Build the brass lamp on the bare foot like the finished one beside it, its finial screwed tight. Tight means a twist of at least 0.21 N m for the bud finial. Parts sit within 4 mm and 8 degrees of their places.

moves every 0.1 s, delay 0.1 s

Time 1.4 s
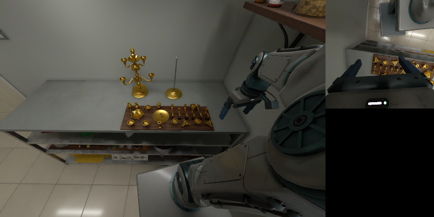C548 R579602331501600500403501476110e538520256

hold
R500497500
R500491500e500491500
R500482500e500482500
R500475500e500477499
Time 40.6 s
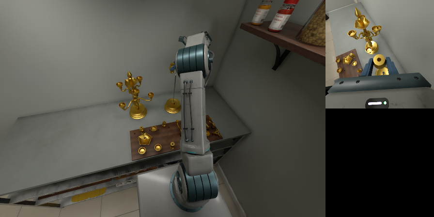C548 R514601427433573510514500599037e524546338

R517504502503500500500
R517505502503500500500
R511506501
R505506500
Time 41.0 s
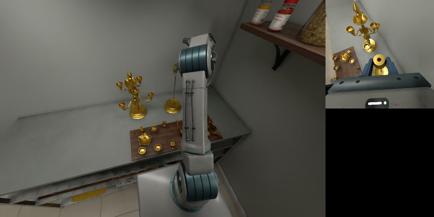C548 R521603427433573513514495599037e527546339

R501507499
R500509498
R499510498e495501501
R500510499500500500500e495502502
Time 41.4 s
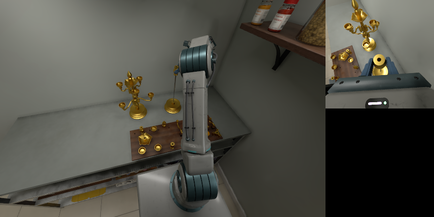C548 R521607427433573513514495599037e527547339

Re497502501
R500502498
hold
hold
R500509500497500500500
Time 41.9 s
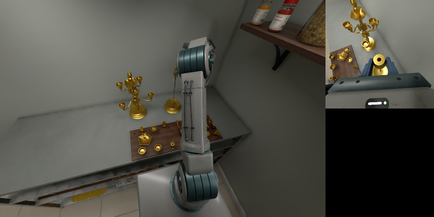C548 R521609427433573514514495599037e526548340

R500520501495500500500
R500535501495500501500
R500544500
R500549499
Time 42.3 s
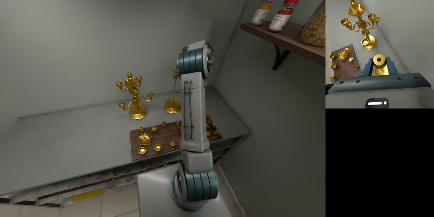C548 R521616428433573510514500599037e526551343

R500549500
R500550500
R500551500e498522515
R501550500
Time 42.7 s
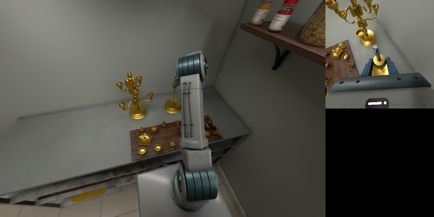C548 R521640428432573510514500599037e527561351

R500549500
R501548499
R500546499
R500536500
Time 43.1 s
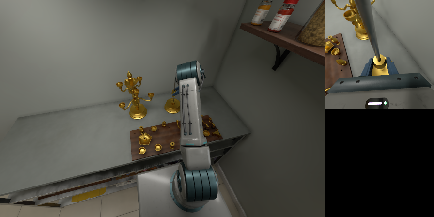C548 R521661428432573510514500599037e528571357

R500525500
R501516499
R501512499
R500506500
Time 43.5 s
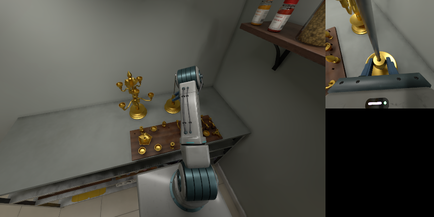C548 R521671428432573510514500599037e529576359

hold
R500501500500500499500
hold
R500501500500500499513
R500501500500500500500
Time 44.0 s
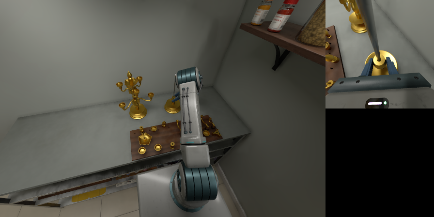C548 R521672428432573510514500599037e529576359

hold
hold
hold
hold
R507492499e499497498
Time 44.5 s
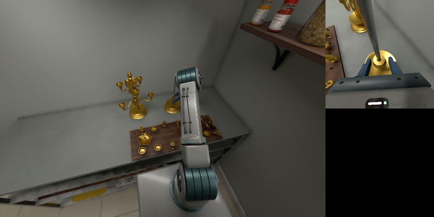C548 R521672428432573510514500599050e529576359

R516484495500501499526
R525480482499505496500
R530483467498510492500
R529490456497514489500
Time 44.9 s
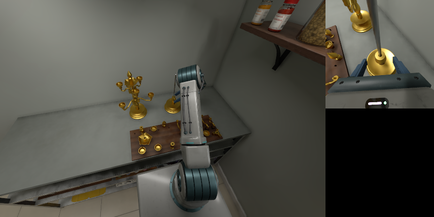C548 R529666423436576512519500598076e528567354

R525497452496515488500
R521502451495516487500e482467475
R520505452495516487500e480472477
R518506451494516488500
